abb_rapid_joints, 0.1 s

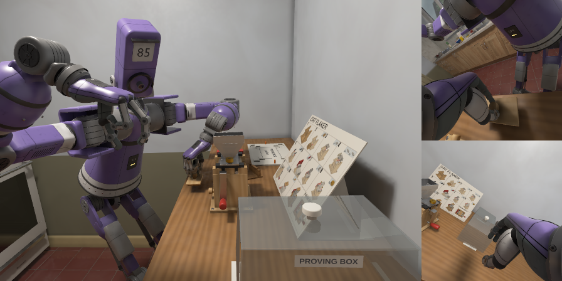R joints 124 78 -51 102 98 -81 2, 491 -341 319, 19 9 -98, 89 42 21, 40, tips 15 19 124, 23 74 125, 6 74 125, -10 40 66. L joints 121 55 -94 131 115 -62 -51, 311 76 62, 1 1 -100, 49 87 1, 7, tips 15 -31 124, 16 -61 125, 6 -44 65, -10 -42 57. Torso joints 372. Base. Camera 911 -657 437, -55 79 -25, 83 56 -6
T_ROB_R: MoveAbsJ [123.7,77.6,-51.4,101.8,98.5,-81.4,2.5], vmax, fine, tool0;
T_ROB_R: g_MoveTo 40.0;
T_ROB_R: Set_thumb [15.1,19.4,124.3];
T_ROB_R: Set_index [23.4,74.3,125.5];
T_ROB_R: Set_middle [6.2,74.4,125.1];
T_ROB_R: Set_ring [-10.0,40.3,65.7];
T_ROB_L: MoveAbsJ [120.7,54.9,-93.5,131.4,115.0,-61.9,-50.6], vmax, fine, tool0;
T_ROB_L: g_MoveTo 7.0;
T_ROB_L: Set_thumb [15.4,-30.6,123.9];
T_ROB_L: Set_index [16.3,-61.4,125.1];
T_ROB_L: Set_middle [6.4,-43.8,65.0];
T_ROB_L: Set_ring [-10.4,-41.9,57.0];
Set_torso [372.0];
Set_base [0.0,0.0,0.0];

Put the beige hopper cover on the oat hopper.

T_ROB_R: Set_thumb [15.3,19.5,124.3];
T_ROB_R: Set_index [24.1,74.3,125.2];
T_ROB_R: Set_middle [6.3,74.4,125.2];
T_ROB_R: Set_ring [-10.0,40.3,65.1];
T_ROB_L: MoveAbsJ [121.9,54.9,-92.1,131.4,116.9,-63.2,-49.9], vmax, fine, tool0;
T_ROB_L: g_MoveTo 0.0;
T_ROB_L: Set_thumb [17.1,-45.9,119.5];
T_ROB_L: Set_index [18.4,-45.9,119.5];
T_ROB_L: Set_middle [6.4,-43.8,63.9];
T_ROB_L: Set_ring [-10.4,-41.7,57.0];
